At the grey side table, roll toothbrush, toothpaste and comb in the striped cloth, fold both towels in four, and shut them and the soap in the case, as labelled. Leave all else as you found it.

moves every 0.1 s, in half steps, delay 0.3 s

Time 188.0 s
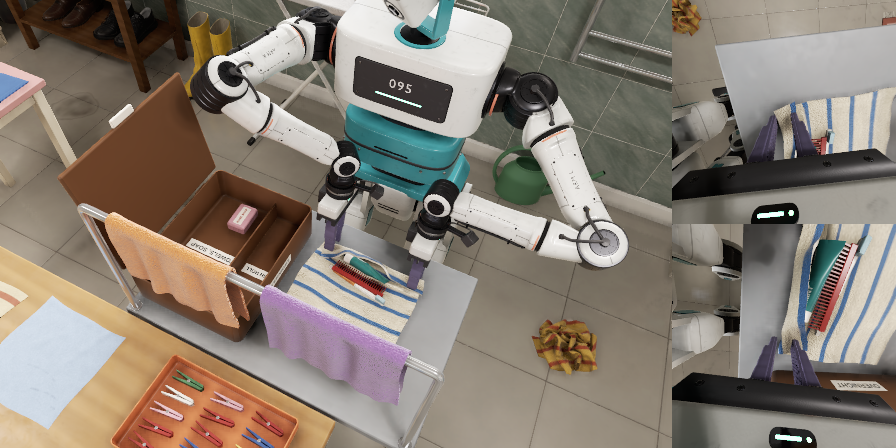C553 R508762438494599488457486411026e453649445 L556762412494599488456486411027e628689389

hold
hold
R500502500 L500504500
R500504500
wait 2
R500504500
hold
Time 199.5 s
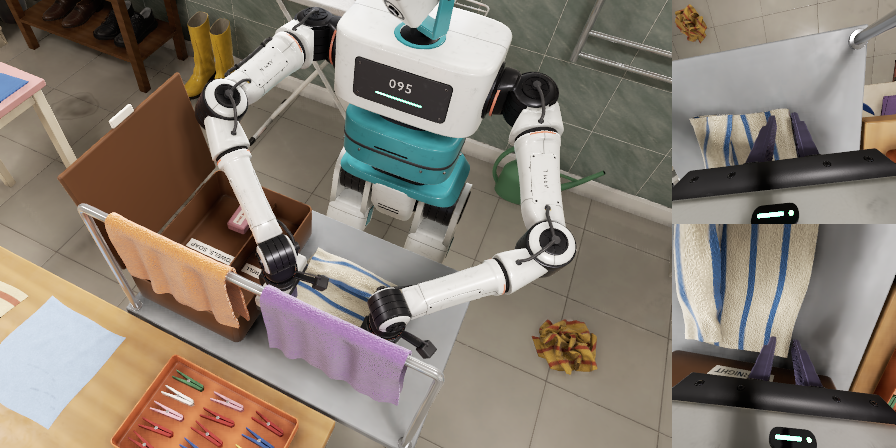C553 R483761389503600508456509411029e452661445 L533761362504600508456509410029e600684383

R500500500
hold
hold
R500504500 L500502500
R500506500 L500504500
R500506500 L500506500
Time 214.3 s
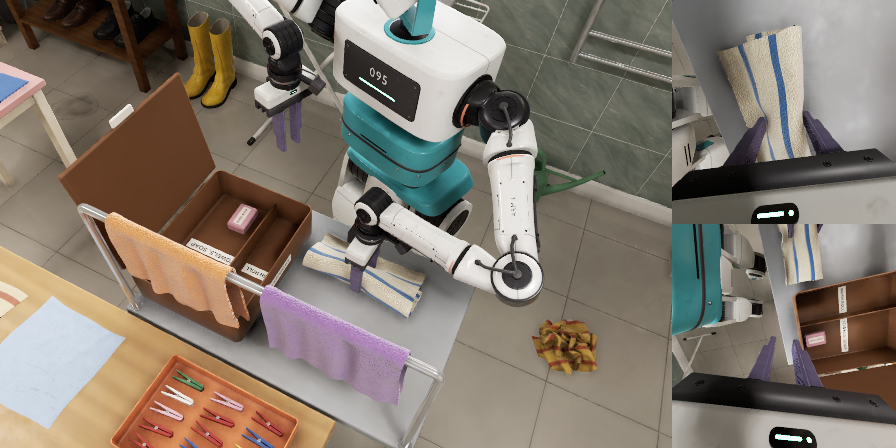C553 R481707469500600500428500431030e436623527 L526762415500600500450500414066e586689370

L500500500500500500496
hold
L500500500500500500496
hold
hold
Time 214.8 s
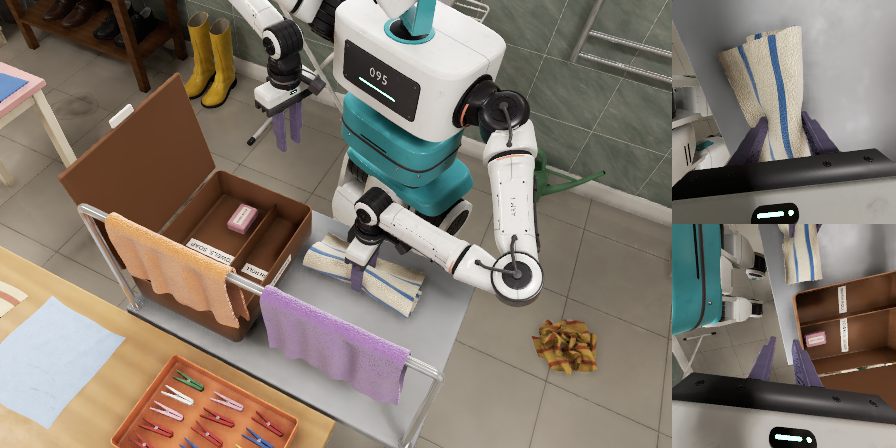C553 R481707469500600500428500431030e436623527 L526762415500600500450500414062e586689370

hold
L500500500500500500496
hold
L500500500500500500496
hold
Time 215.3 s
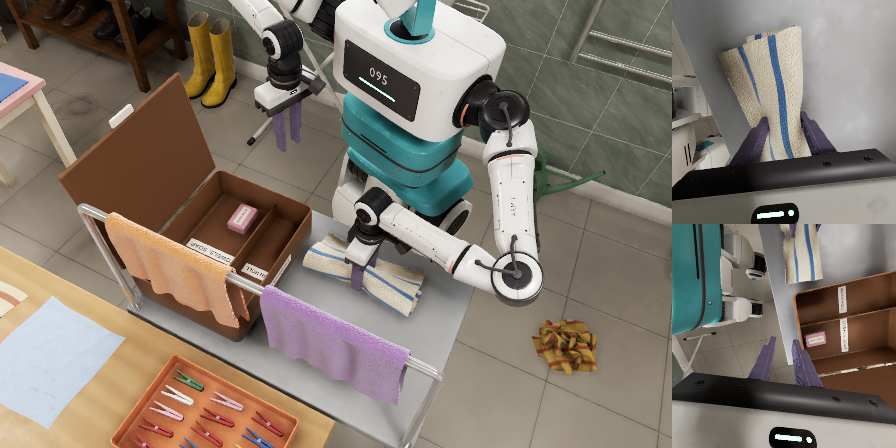C553 R481707469500600500428500431030e436623527 L526762415500600500450500414054e586689370

L500500500500500500497
hold
hold
hold
L500500500500500500496
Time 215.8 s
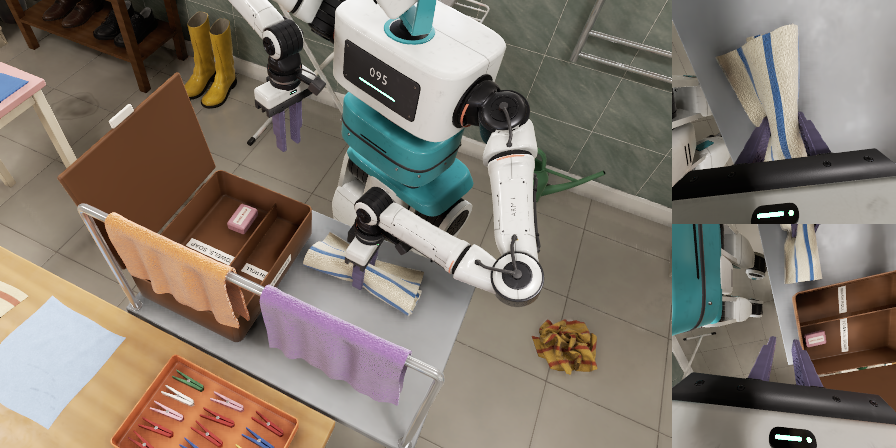C553 R481707469500600500428500431030e436623527 L526762415500600500450500414048e586689370

hold
L500502500500500500496
hold
L500502500500500500496
L500500500
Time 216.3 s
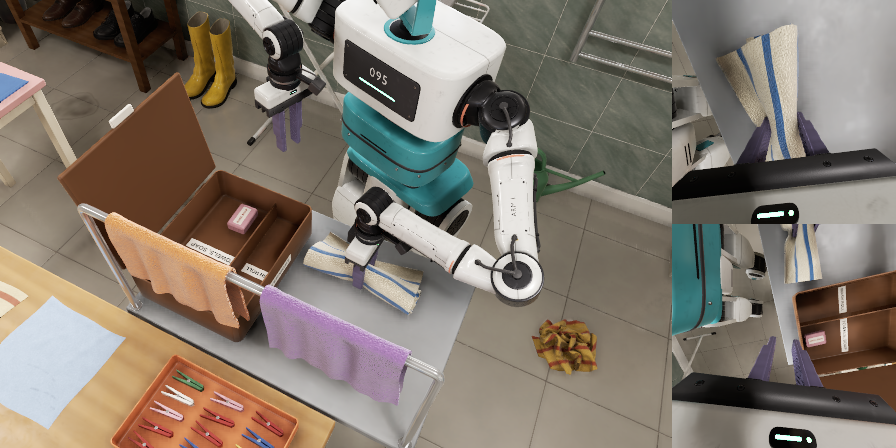C553 R481707469500600500428500431030e436623527 L526762415500600500450500414043e586689370

L506504508501502499500
L503504505500502500496
hold
L501502501500500500496
hold
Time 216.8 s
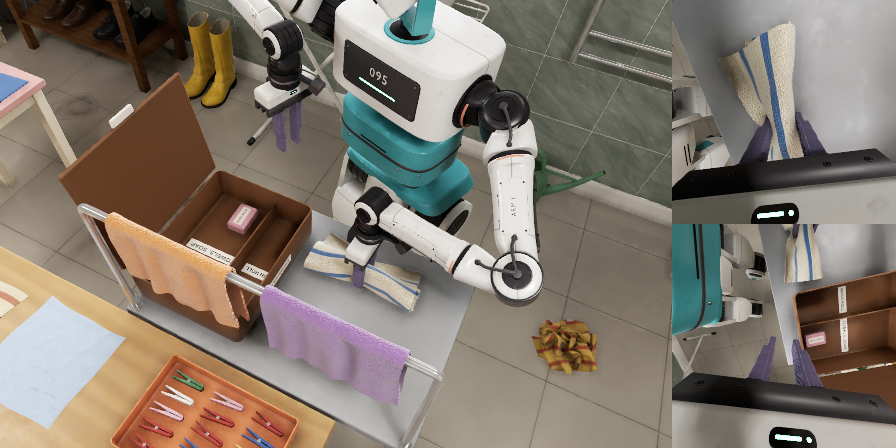C553 R481707469500600500428500431030e436623527 L526762415500600500449500414040e586689370

L501504501
hold
L501504501501500499496
hold
L501504501501500499506
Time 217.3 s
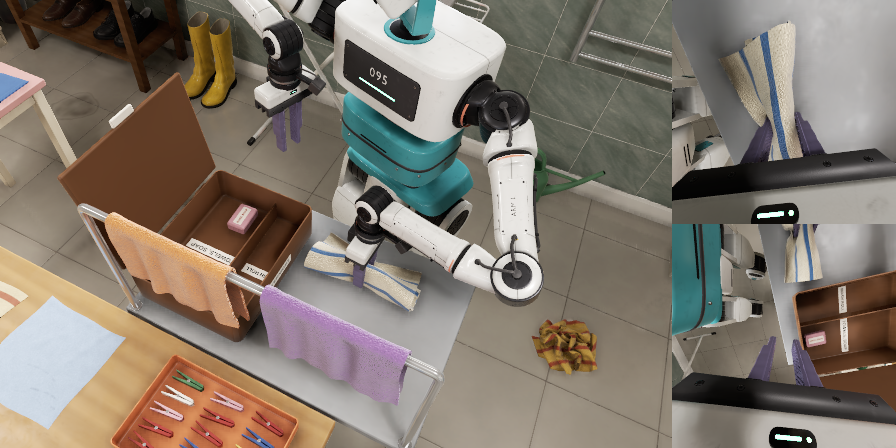C553 R481707469500600500428500431030e436623527 L526762415499600499449499414039e586689370

hold
L503504500500500500500
hold
L501504501
hold
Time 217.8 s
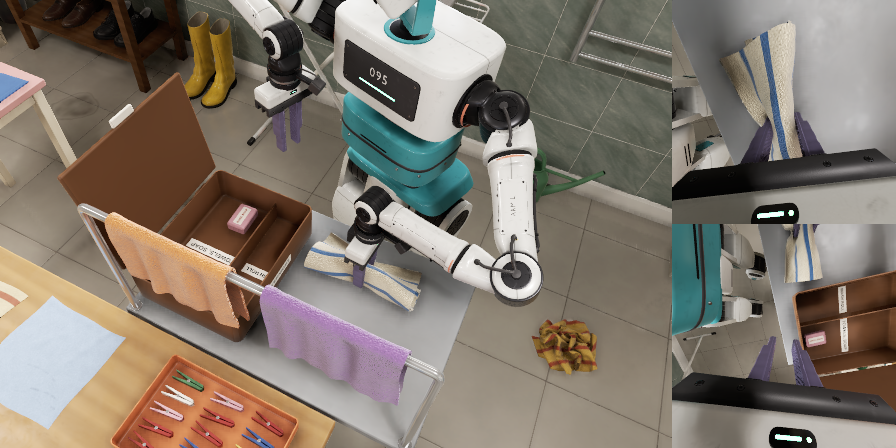C553 R481707469500600500428500431030e436623527 L526762415500600500449499414038e586689370

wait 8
L501502501
L501490501
L501478501501500499500
L501472499501500499506
L500466500501498499506
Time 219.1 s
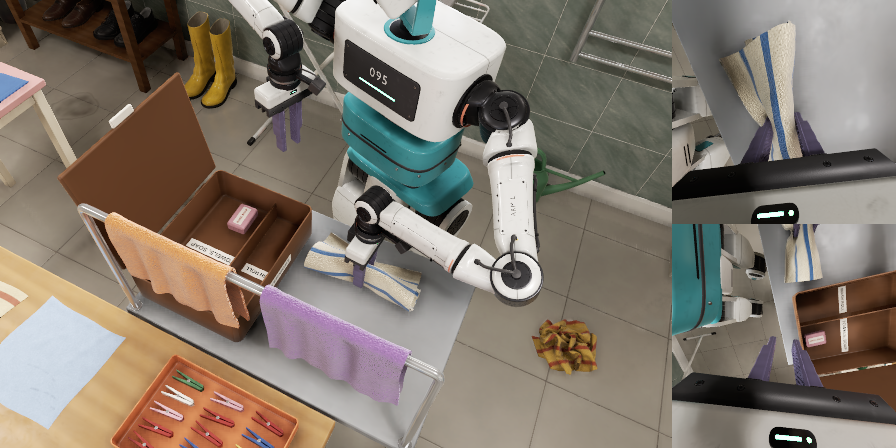C553 R481707469500600500428500431030e436623527 L526762415500600499449499414038e586688370

L497448497501496499500
L491428495500492500500
L491418495500490500500
L493424496500492500500
L494454497
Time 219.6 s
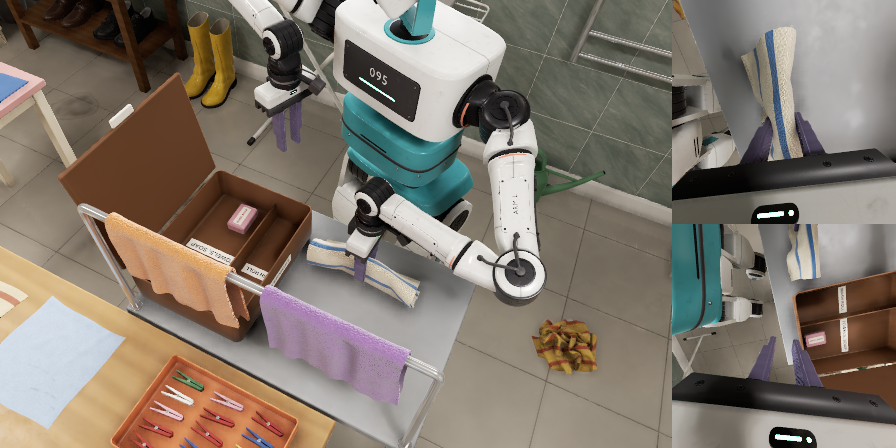C553 R481707469500600500428500431030e436623527 L526751415501600501451501413040e585683368

hold
hold
hold
hold
hold
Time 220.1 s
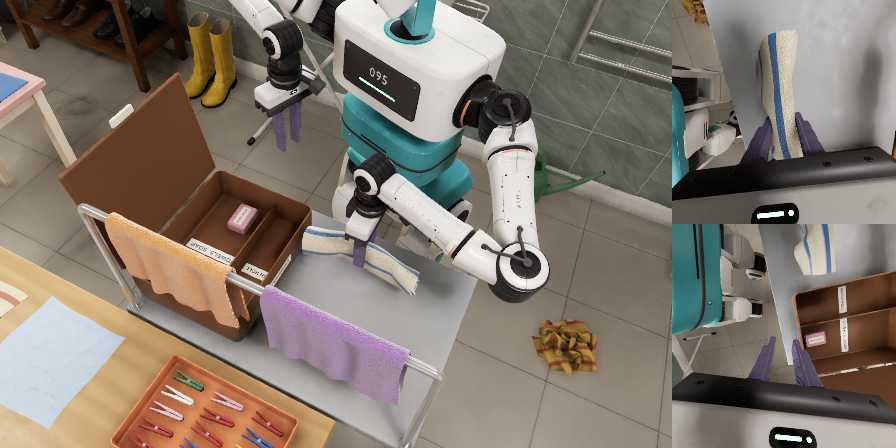C553 R481707469500600500428500431030e436623527 L524738414500600500456500410040e583679367

hold
hold
hold
hold
hold
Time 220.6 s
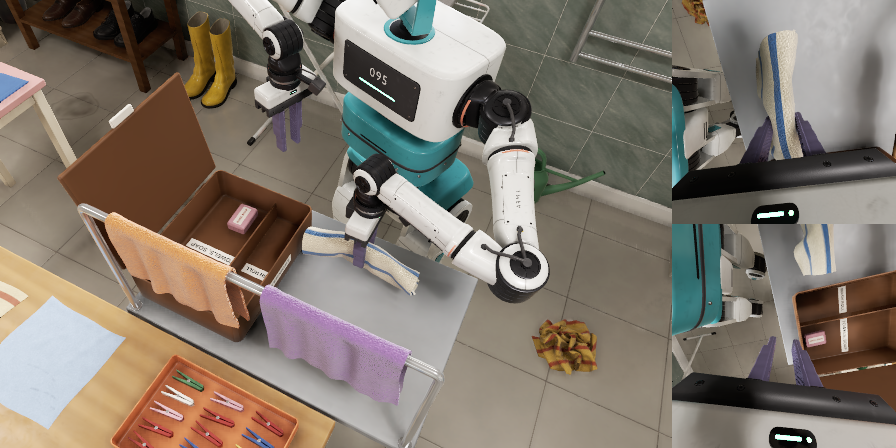C553 R481707469500600500428500431030e436623527 L524738414500600500455500410040e583679367

hold
hold
hold
hold
hold
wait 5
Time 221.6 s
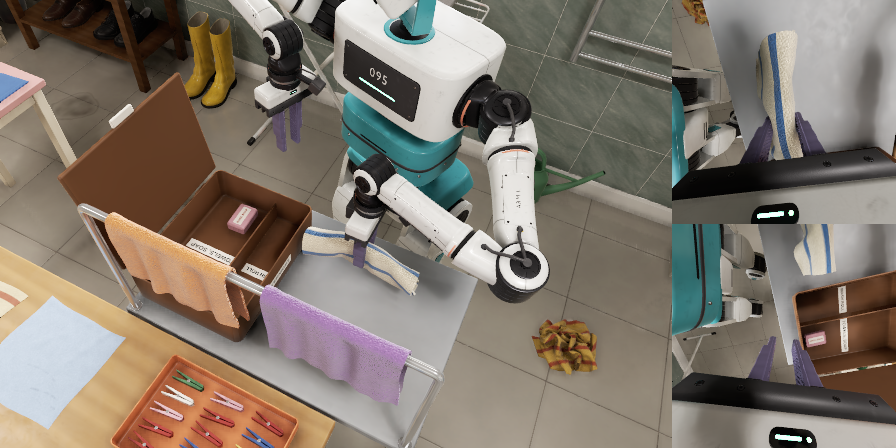C553 R481707469500600500428500431030e436623527 L524738414500600500456500410040e583679367

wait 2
L489480498500486500500
L476460494500470500500e476478497
L470452492500466500500
L470452492500466500500
L471454493500466500500
L470458495500466500500e474468499
L467472495500468500500e473458500
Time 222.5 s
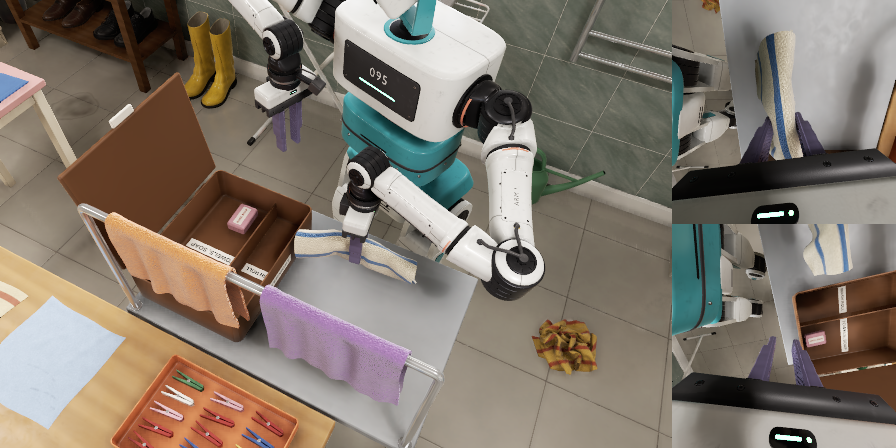C553 R481707469500600500428500431030e436623527 L519730413500600500475501403040e577674367

L463486496500468500500
L464492498500466500500
L464494498500466500500
L463494496499468501500
L462494498499468501500
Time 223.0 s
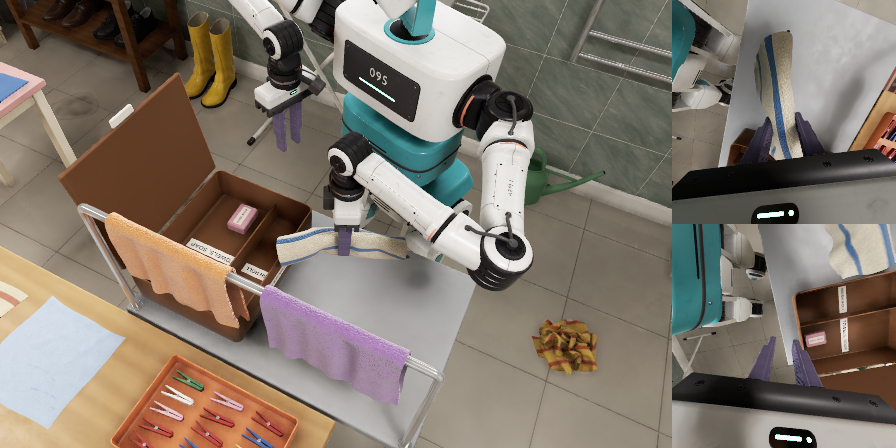C553 R481707469500600500428500431030e436623527 L510723411501600501506501400040e569668367

L463494499501468501500
L464494498501468501500
L463492496499466501500
L462494498499468501500
L459498504500470500500
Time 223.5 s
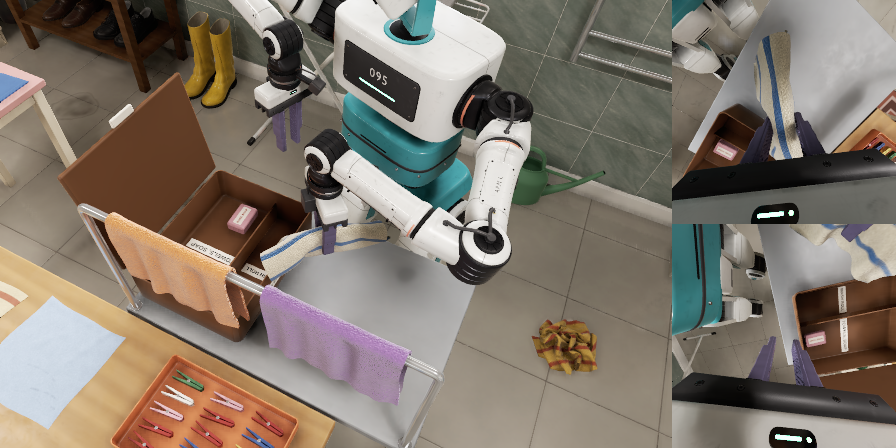C553 R481707469500600500428500431030e436623527 L500721411500600501537501407040e561667370

L456502507499470499500
L452504508497470497506
L452504508497470500500
L452504508497472500500
L452504508499472499506
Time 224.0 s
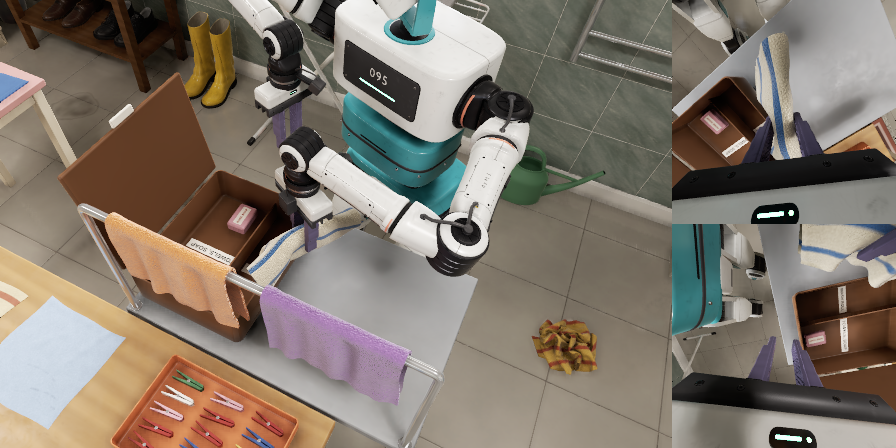C553 R481707469500600500428500431030e436623527 L489721411501600500563499422036e551666374

L454504510499470499500
L454504510497470500500
L452504508497472500500
L455502508499474499500
L473502506499484499500
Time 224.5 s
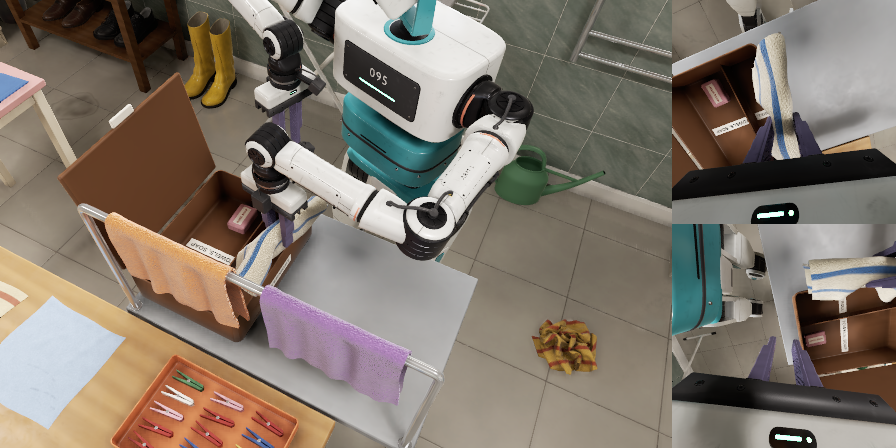C553 R481707469500600500428500431030e436623527 L476722414503600499582497442034e539665382

L493500502499494501500
hold
hold
hold
hold
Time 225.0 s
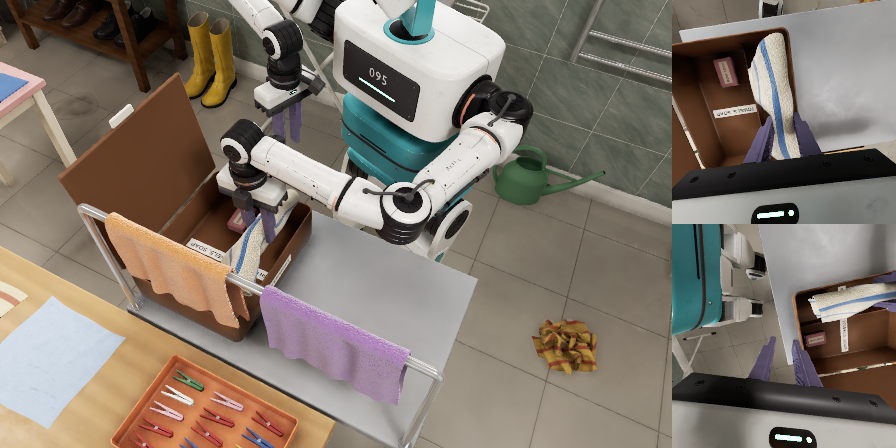C553 R481707469500600500428500431030e436623527 L469722415504600498590496456034e534665386

L500500500
hold
hold
hold
L492510503500506497500
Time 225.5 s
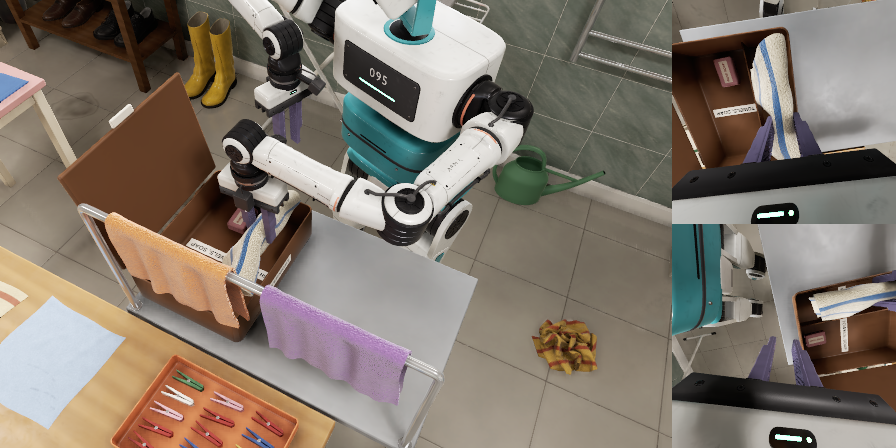C553 R481707469500600500428500431030e436623527 L469723415504600498590496456034e534665386

L483522504498512496500
L480526504496512496500
L482526502497512497506
L490530502497508495500
L499534499495502493500
L501536499495500493500
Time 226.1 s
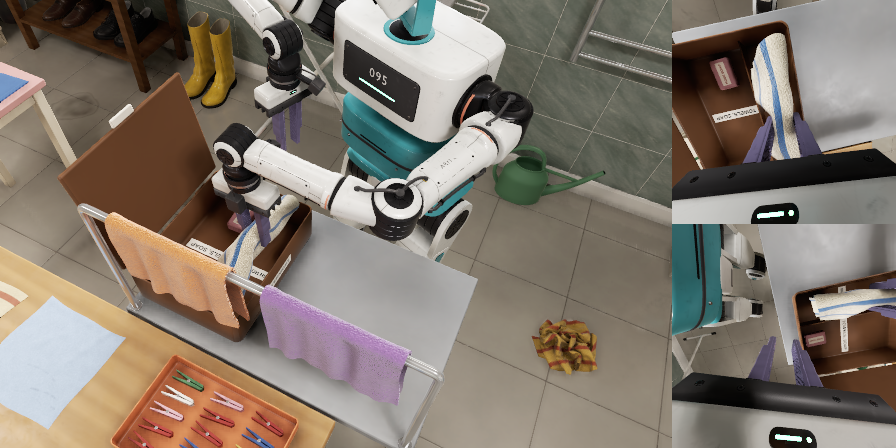C553 R481707469500600500428500431030e436623527 L465728416507600496585492448034e530666390

L503536497495500493500
L505536497495500493500
L510534495495498493500
L511534494495498493500
L511534494494498492500
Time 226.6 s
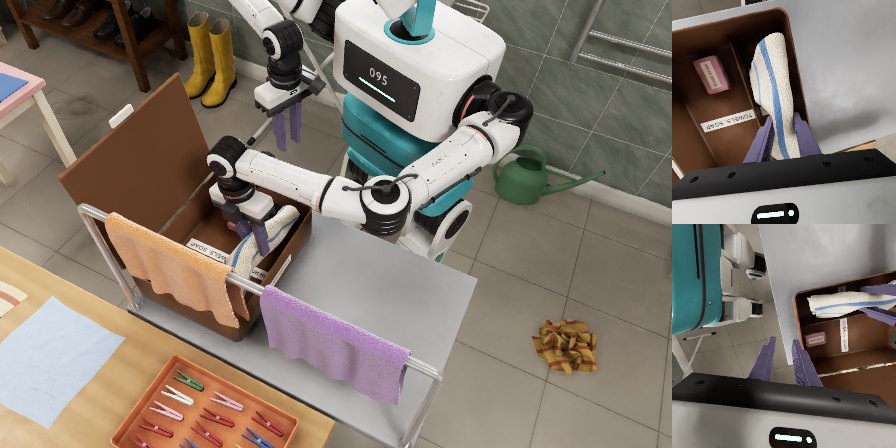C553 R481707469500600500428500431030e436623527 L466738415514599492584484448034e527670395

L507534498494498492500
L503534500495498493500
L501536499495498493500
L501534499495498493500
L500520500
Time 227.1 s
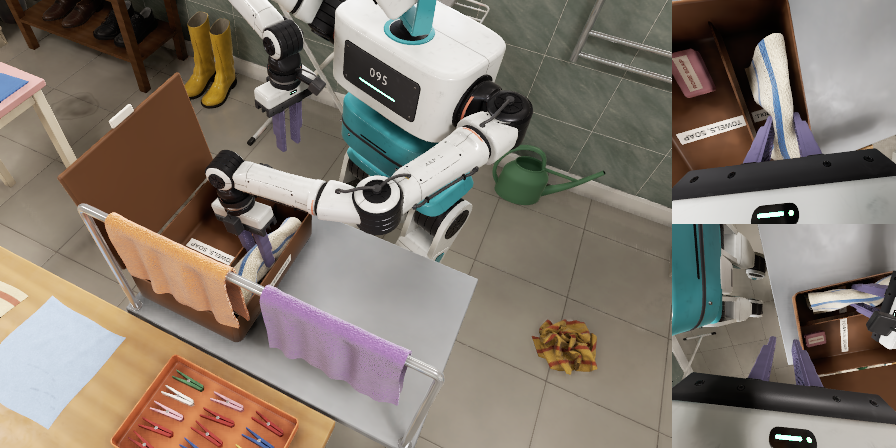C553 R481707469500600500428500431030e436623527 L468747415521597488583475450034e524674399

L500506500499498499500
hold
L500498500500500500500
hold
hold
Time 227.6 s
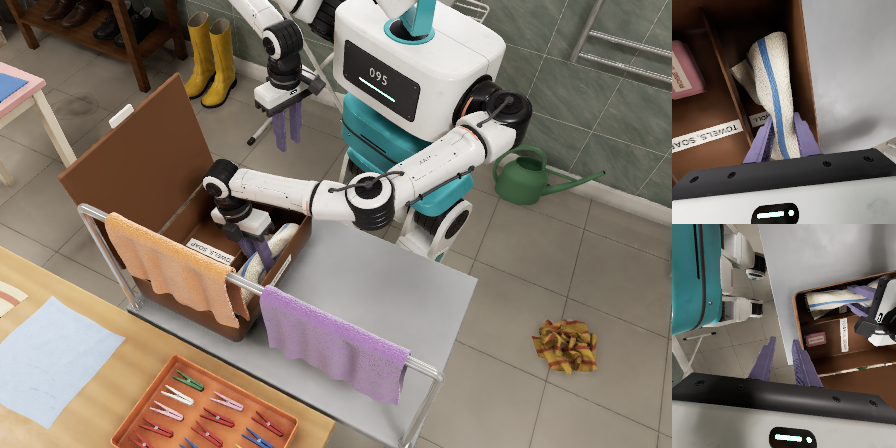C553 R481707469500600500428500431030e436623527 L468752414525596486583471452034e522676402

hold
L500480500500500497500
L501462499497500495500
L503454500495500493500
L501458501497500495500
L499488501498500496500
L495518503
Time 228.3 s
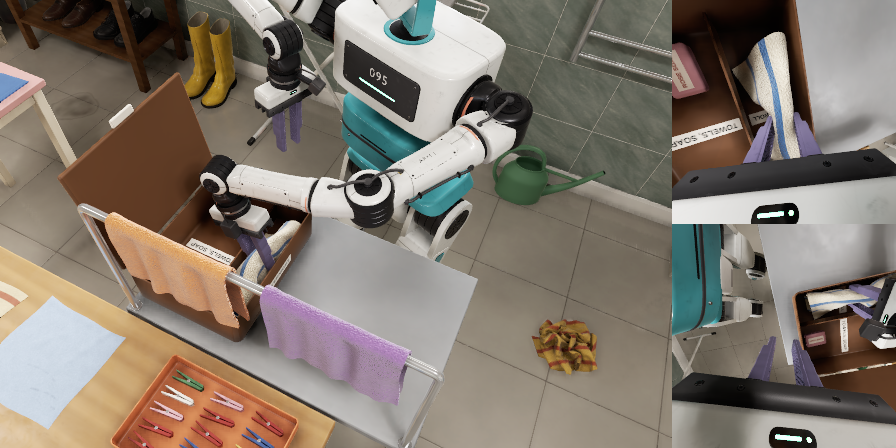C553 R481707469500600500428500431030e436623527 L468747414527595484582469452034e521673403

L486528506501500501500
L478522510502500504500
L477518511500500506500
L477518511502500507500
L483520507503500508500
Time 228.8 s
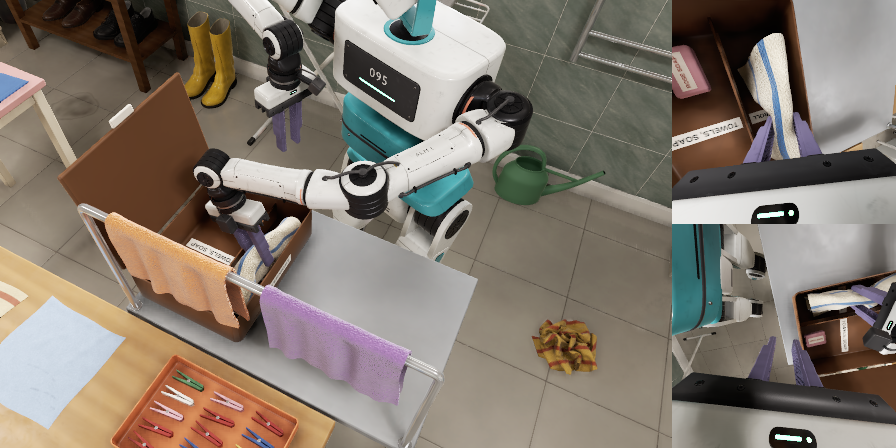C553 R481707469500600500428500431030e436623527 L466747415529594484582467452034e519674408

L490520505506500511500
L495520503508500512500
L496518502508500512500
L497510503
L499504501
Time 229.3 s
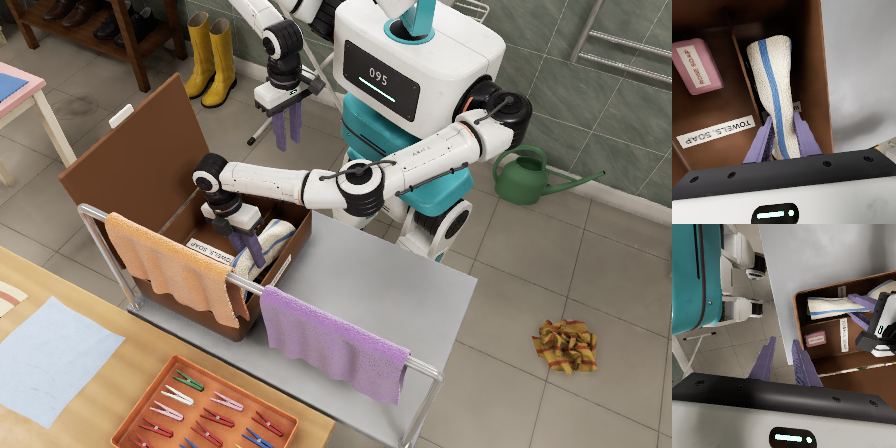C553 R481707469500600500428500431030e436623527 L462752417522597487584475451034e520676407

hold
hold
hold
L501508499503498503500
L504518498505498507500
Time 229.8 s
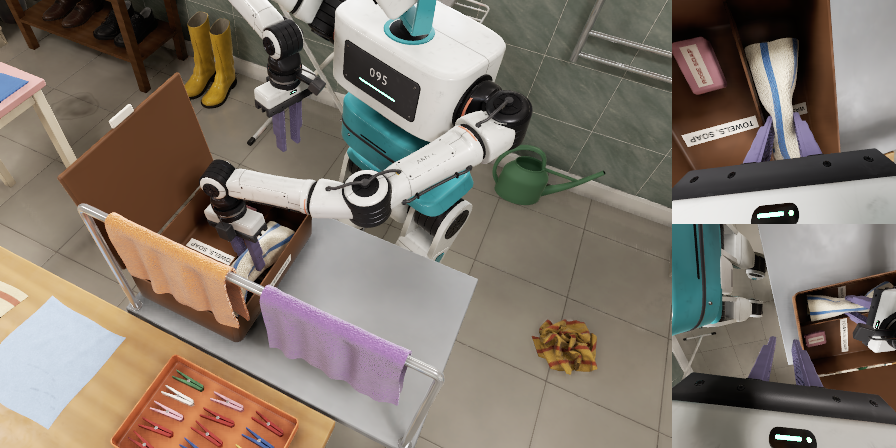C553 R481707469500600500428500431030e436623527 L461755418517598490585480451034e521677405

L504524498505498510500
L503524500505498507500
L500516500
L500508500501500501500
hold
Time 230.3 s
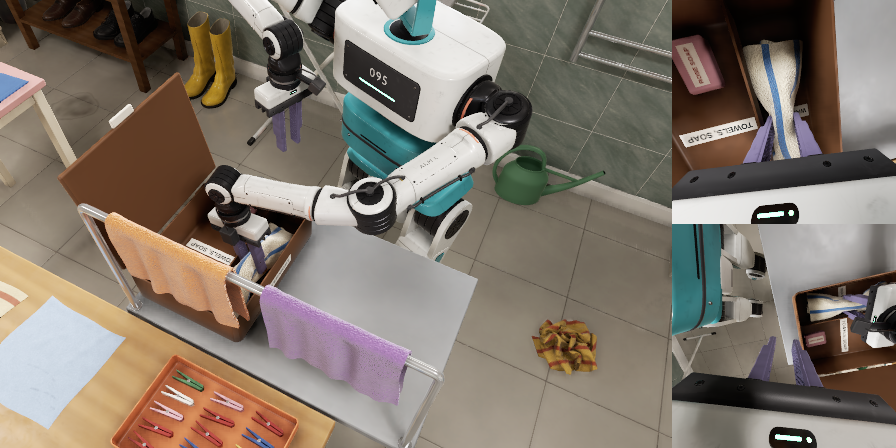C553 R481707469500600500428500431030e436623527 L462758417513599493586485451034e525680400

hold
hold
L501508499500500500490
L505508497500500500510
L505508497501500501500
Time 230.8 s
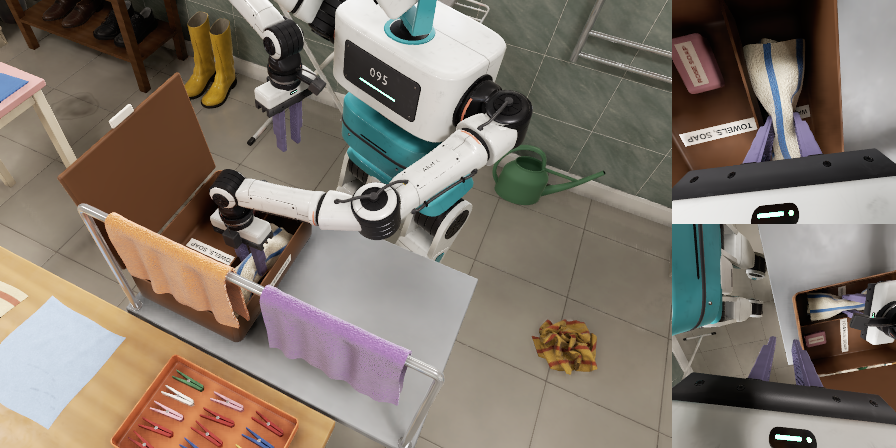C553 R481707469500600500428500431030e436623527 L462759417511599494587487452034e525680399

L505508497
L508508497501500501500
L508506497501500501510
L508506497500500500500
L507504498
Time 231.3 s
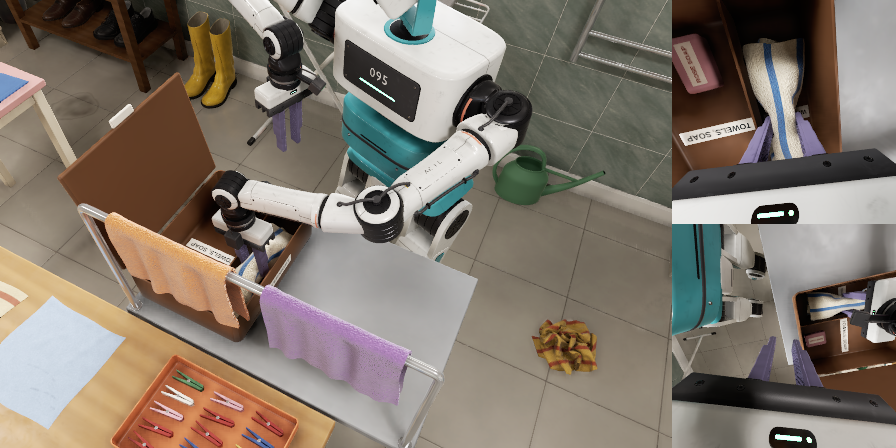C553 R481707469500600500428500431030e436623527 L463759417510599495587489452044e527680397

L507490498500500500500
L504476498
L500466500501500501500
L499462501501500501503
L500452500501500501500
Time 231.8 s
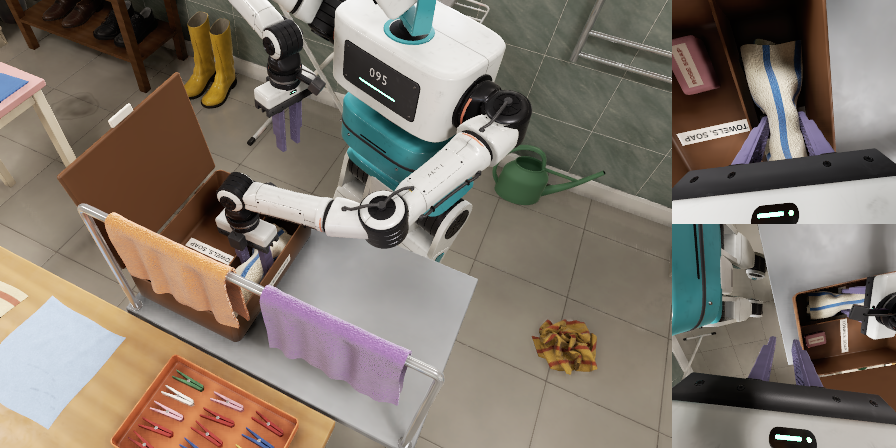C553 R481707469500600500428500431030e436623527 L464758416508600496587491452054e529680394

L501442499503500503500
L503438497502500504500
L504436498502502504496
L513434498503512503500
L521432495504522504493
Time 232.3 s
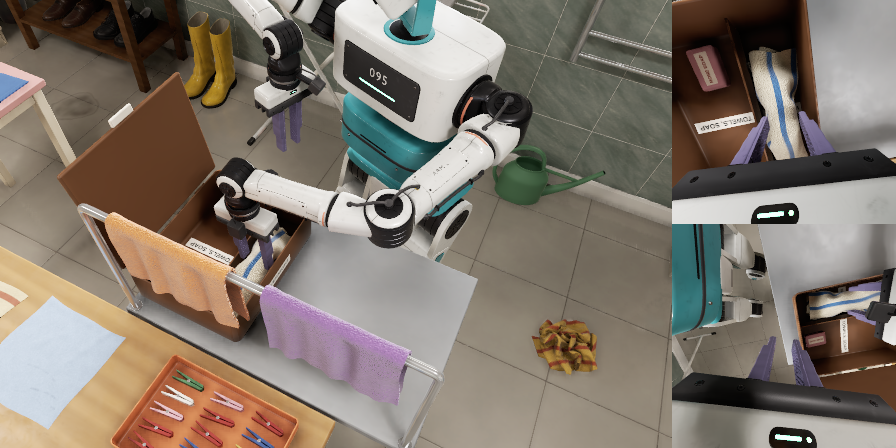C553 R481707469500600500428500431030e436623527 L464745416505600497587494451057e531673390

L528434493504526504500
L525438493503526505500
L517462496503516503500
L506488500
L500500500
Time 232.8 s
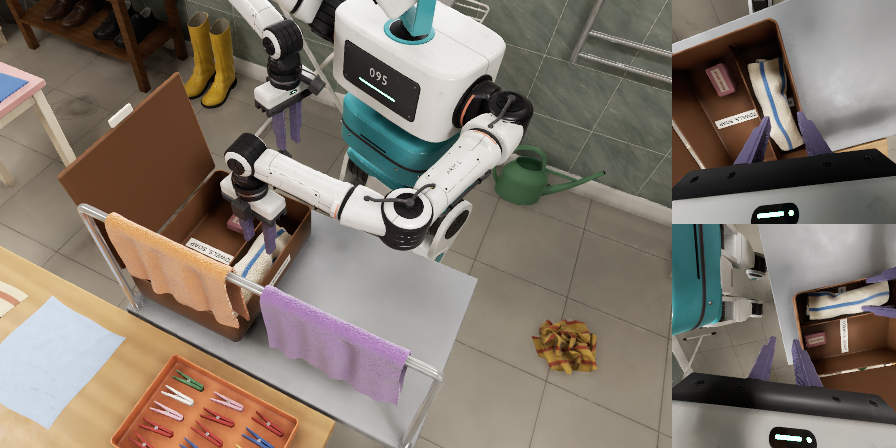C553 R481707469500600500428500431030e436623528 L469726415500600500578500438050e538665383

hold
R497496497500500500507 L501496499499504499503
R478480488496494502500 L511472497494516500500
R456464477492490503515 L522446493493528502505
R447456472490488505500 L528434493490534502500
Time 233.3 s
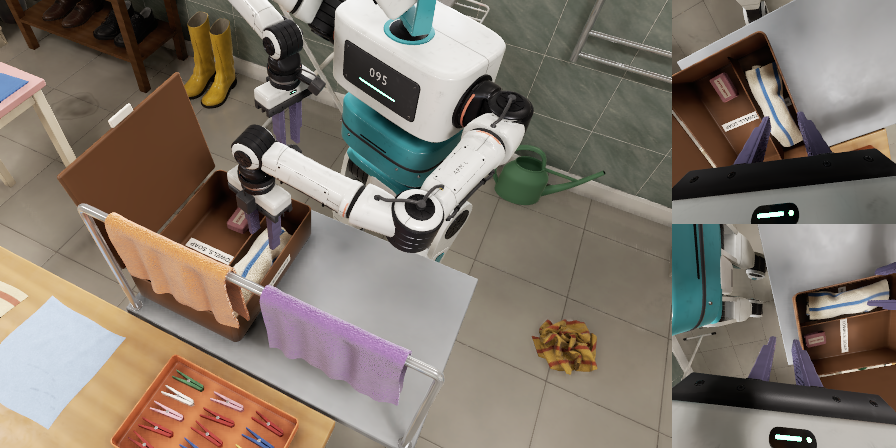C553 R481707469500600500428500431030e436623528 L470723414500600501575501434050e538664382

R446454470490488505507 L529434491490534502503e521440489
R447454472490488505500 L526434491492534500500e525432490
R447454472490488505508 L526432491492534500500e522432496
R449454470490490505500 L528434493490534499500e525444496
R449456470492490503500 L525436490490534499500e525446499
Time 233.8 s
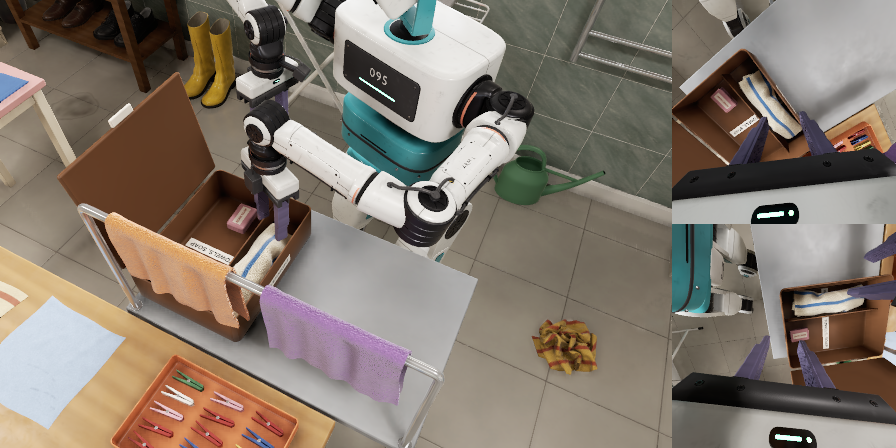C553 R469696462498600492435493425052e435624535 L477708412497600493555496416058e543651379

R458464465490490505500 L516448488490532499500e523450502
R468472461490492505500 L508460485489530501503e516462503
R474476458490494505500 L501466484489530501500e513472504
R474476458490494505500 L499468483489528501500e513468506
R472476459490492505500 L501466484489528501500e516466506
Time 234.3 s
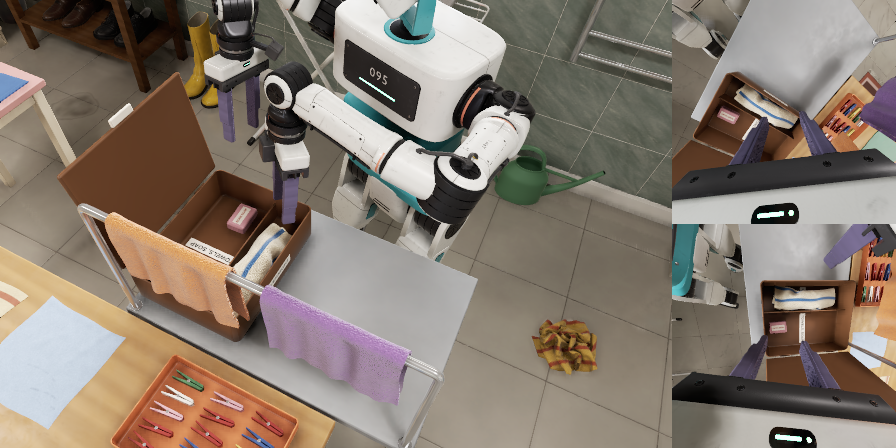C553 R456685454496598483443484419060e435625536 L482692410493599485526487404058e550637379

R472476459489492503500 L501466487487530502500e517470505
R474478458489494503500 L499466486487530502500
R474476458489494506500 L501466484487528499500
R474476458489492506500 L501466484487528499500
R474476460489492503500 L499466486487530502500
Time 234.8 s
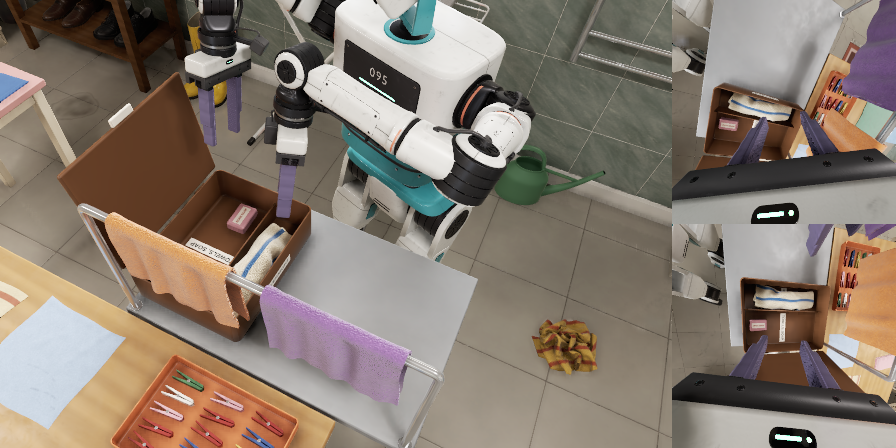C553 R448678443494596474449474418060e435624532 L482683406486596477499476403061e554630380

R474476460489494503500e504494487 L499464486487530502500
R474476458490494505500 L499466486489528501500
R474474458490494505500 L499466486489528501500
R472476456489494503500 L498466482487526502500
R470476449489496503500 L488470465487516502500
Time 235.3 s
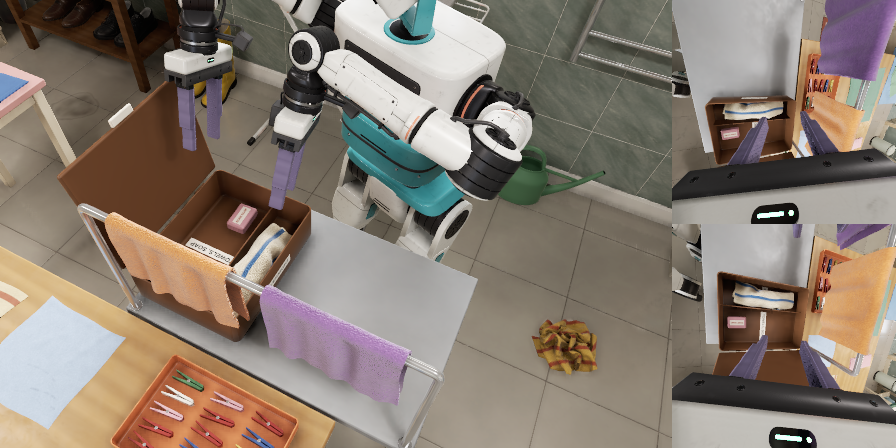C553 R441672431492593464456465418060e436624527 L482673402478593470472465410061e558627380

R468476437490498505500 L476476449490506502500
R466478430492500506500 L470480438492500503500
R466480430490500505500 L468480437493500505500
R466476432490500505500 L470478438493500505500
R468478439492502503500 L473478443492500503500
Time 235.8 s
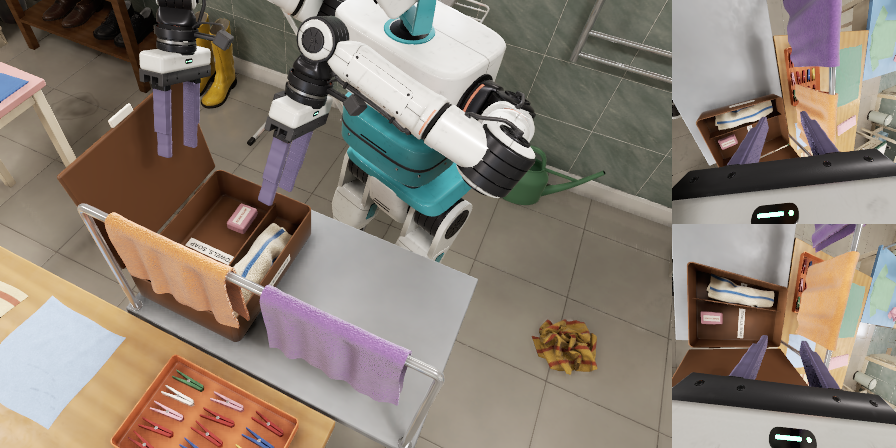C553 R433665417490589456460456419060e437624517 L479665392471589465460456420061e560626379

R481486461495502503500 L483486466
R494496486 L494496489497500503500
hold
hold
R490506481 L489506482
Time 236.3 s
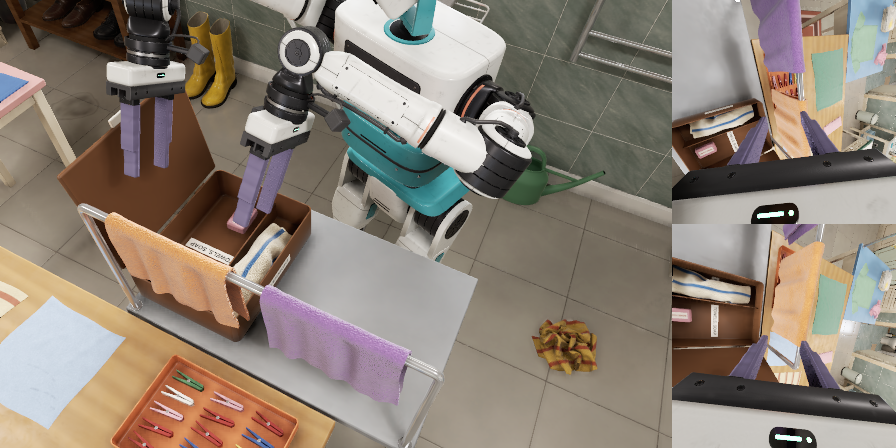C553 R426660402487586451461450422060e439624507 L472660379469587461461451422061e560626380

R481512459 L478512462
R479516449 L475516453
R479514452 L476514455
R479510454 L475514459
R479510457 L477514460
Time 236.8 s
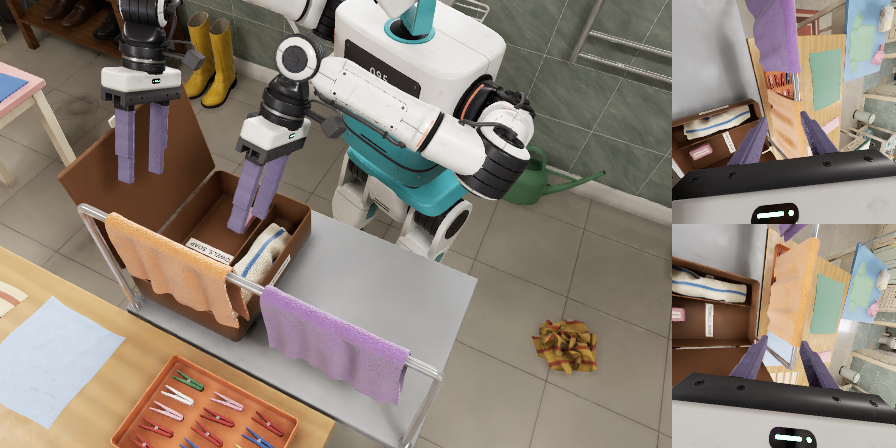C553 R423662397487586451461450422060e441626500 L469662374469586460461450422061e558628379

R487508472 L486508474
L495502490
R500498500
hold
R499504499500500500492 L499504499500500500491
